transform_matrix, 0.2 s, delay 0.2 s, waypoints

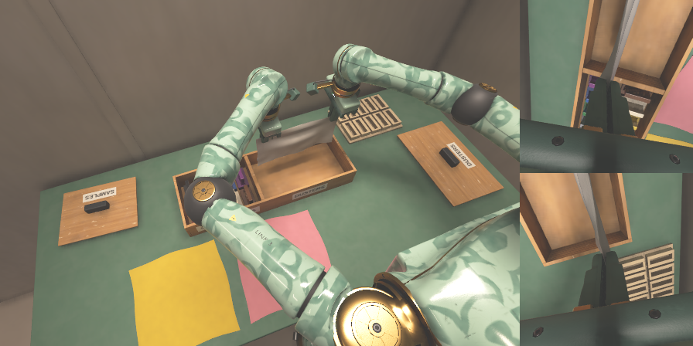R 580 -21 221, 16 -2 -99, 99 -2 16, 2. L 585 194 218, 15 0 -99, -99 2 -15, 2. Base. Camera 72 373 870, 52 -16 -84, -35 -93 -4
right matrix: 0.023 0.986 0.162 0.580 1.000 -0.020 -0.019 -0.021 -0.016 0.163 -0.987 0.221; gripper: 0.002
left matrix: -0.019 -0.988 0.150 0.585 -1.000 0.019 0.001 0.194 -0.004 -0.150 -0.989 0.218; gripper: 0.002
base: 0.000 0.000 0.000

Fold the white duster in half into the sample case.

right matrix: 0.023 0.984 0.177 0.612 1.000 -0.020 -0.018 -0.023 -0.015 0.178 -0.984 0.181; gripper: 0.000
left matrix: -0.017 -0.993 0.120 0.617 -1.000 0.018 0.007 0.192 -0.009 -0.120 -0.993 0.178; gripper: 0.000
base: 0.000 0.000 -0.001
